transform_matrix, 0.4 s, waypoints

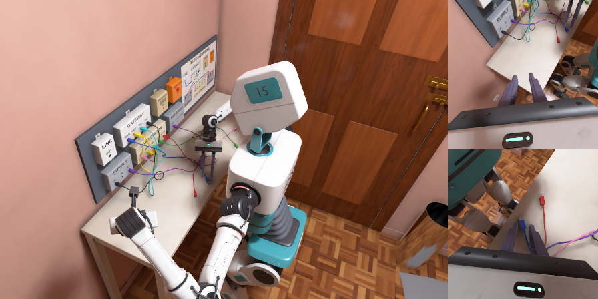R 319 -65 28, -23 49 -84, 91 42 0, 31. L 330 419 234, 38 -45 -81, -77 -64 0, 31. Base. Camera -147 877 1117, 29 -70 -66, -90 -43 6
right matrix: -0.353 0.907 -0.229 0.319 0.766 0.421 0.485 -0.065 0.536 -0.004 -0.844 0.028; gripper: 0.031
left matrix: 0.519 -0.768 0.376 0.330 -0.621 -0.641 -0.451 0.419 0.587 0.000 -0.810 0.234; gripper: 0.031
base: 0.000 0.000 0.000

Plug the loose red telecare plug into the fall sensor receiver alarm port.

right matrix: -0.403 0.866 -0.298 0.334 0.700 0.501 0.509 -0.029 0.590 -0.003 -0.808 0.071
left matrix: 0.519 -0.768 0.376 0.330 -0.621 -0.641 -0.451 0.419 0.587 0.000 -0.809 0.234
